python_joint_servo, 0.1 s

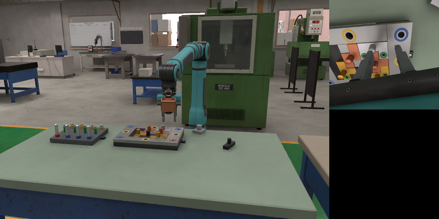R joints 0 -8 110 0 78 -19, 567 -1 942, 0 0 -100, -32 95 0, 44. Camera 1772 459 1331, -90 -36 -26, -37 93 -1
arm.servo_j([0.001, -0.148, 1.925, -0.002, 1.358, -0.327])
arm.gripper.move(0.044)

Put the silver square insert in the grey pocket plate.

arm.servo_j([-0.096, -0.215, 1.990, 0.003, 1.362, -0.230])
